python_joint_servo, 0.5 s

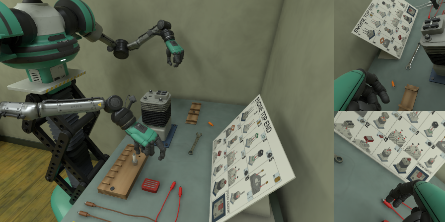R joints 49 47 -72 96 28 -56 61, 532 -189 106, 2 0 -100, 100 -2 2, 73, tips 15 3 124, 24 91 126, 7 91 125, -10 40 66, -21 39 60. L joints 25 44 -3 101 65 -87 -25, 491 311 278, -1 2 -100, -77 64 2, 10, tips 18 -29 106, 18 -64 108, 7 -44 74, -10 -40 66, -21 -39 59. Torso joints 387. Base. Camera 747 -676 582, -25 83 -49, 96 28 -1
right.servo_j([0.856, 0.824, -1.249, 1.669, 0.485, -0.982, 1.059])
right.gripper.move(0.073)
right.move_thumb(0.015, 0.003, 0.124)
right.move_index(0.024, 0.091, 0.126)
right.move_middle(0.007, 0.091, 0.125)
right.move_ring(-0.010, 0.040, 0.066)
right.move_little(-0.021, 0.039, 0.060)
left.servo_j([0.435, 0.768, -0.058, 1.766, 1.129, -1.514, -0.429])
left.gripper.move(0.010)
left.move_thumb(0.018, -0.029, 0.106)
left.move_index(0.018, -0.064, 0.108)
left.move_middle(0.007, -0.044, 0.074)
left.move_ring(-0.010, -0.040, 0.066)
left.move_little(-0.021, -0.039, 0.059)
torso.move(0.387)
base.move(0.000, 0.000, 0.000)

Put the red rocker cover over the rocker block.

right.servo_j([0.805, 0.857, -1.267, 1.506, 0.510, -0.779, 0.990])
right.move_index(0.024, 0.090, 0.126)
right.move_middle(0.006, 0.090, 0.126)
left.move_index(0.017, -0.064, 0.108)
left.move_middle(0.006, -0.044, 0.074)
